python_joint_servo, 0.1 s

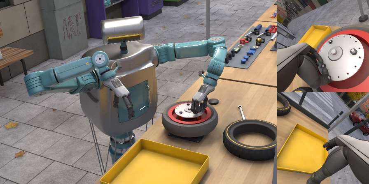R joints 150 66 -104 127 92 -84 61, 447 -261 266, 0 0 -100, 100 0 0, 96, tips 15 -12 123, 21 106 124, 4 106 125. L joints 111 47 -96 103 116 -58 -34, 497 128 117, 0 0 -100, -13 99 0, 9, tips 18 -30 106, 18 -64 108, 7 -43 74. Torso joints 221. Base. Camera 1616 -1013 1020, -73 52 -44, 61 79 -8
right.servo_j([2.627, 1.146, -1.822, 2.214, 1.600, -1.470, 1.061])
right.gripper.move(0.096)
right.move_thumb(0.015, -0.012, 0.123)
right.move_index(0.021, 0.106, 0.124)
right.move_middle(0.004, 0.106, 0.125)
left.servo_j([1.945, 0.827, -1.682, 1.790, 2.025, -1.004, -0.588])
left.gripper.move(0.009)
left.move_thumb(0.018, -0.030, 0.106)
left.move_index(0.018, -0.064, 0.108)
left.move_middle(0.007, -0.043, 0.074)
torso.move(0.221)
base.move(0.000, 0.000, 0.000)

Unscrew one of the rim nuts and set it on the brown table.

right.servo_j([2.627, 1.147, -1.822, 2.215, 1.600, -1.470, 1.061])
left.servo_j([1.848, 0.676, -1.563, 1.533, 2.203, -1.342, -1.149])
left.move_thumb(0.017, -0.030, 0.106)
left.move_index(0.017, -0.064, 0.108)
